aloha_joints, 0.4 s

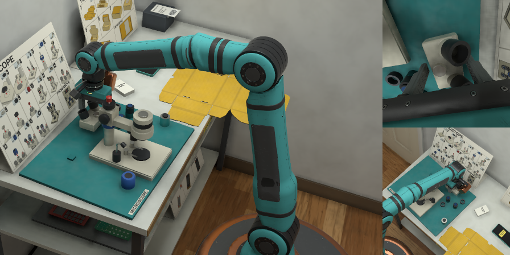R joints 15 10 102 0 68 84, 716 -181 44, 0 0 -100, 99 -16 0, 72. Camera 249 1182 1158, 8 -78 -62, -98 -18 10
[0.269, 0.182, 1.777, -0.001, 1.182, 1.467, 0.65]

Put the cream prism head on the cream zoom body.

[0.270, 0.184, 1.784, -0.001, 1.171, 1.467, 0.65]
